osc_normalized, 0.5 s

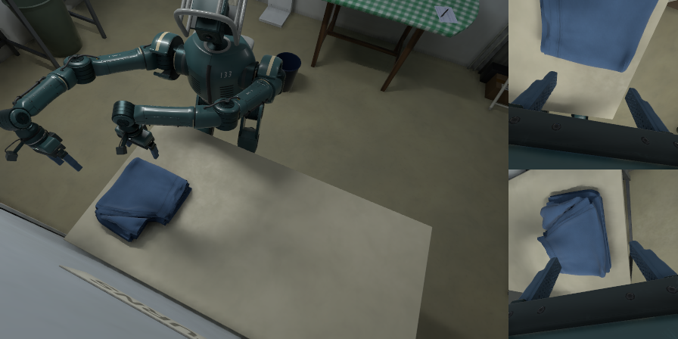R 583 -364 1049, 10 33 -94, -13 -93 -34, 100. L 453 -152 1047, -2 -7 -100, -14 -99 7, 100. Base. Camera 872 346 1915, -46 -9 -88, -27 96 4

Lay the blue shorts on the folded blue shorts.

[0.000, 0.000, 0.000, 0.000, 0.000, 0.000, -0.83, 0.001, 0.007, 0.004, 0.000, 0.000, 0.000, -0.82, 0.000, 0.000, 0.000]
